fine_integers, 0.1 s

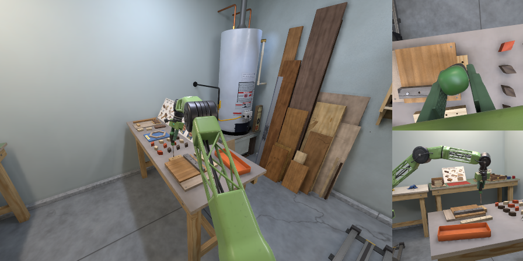R 1044 157 188, -17 29 -94, 86 50 0, 33. Base. Camera 31 178 670, 91 -17 -38, -19 -98 0
104426,15747,18820,-14114,-24533,-2486,3264,0,0,0

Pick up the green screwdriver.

104585,16304,17946,-14088,-24514,-2576,27,12,-16,1
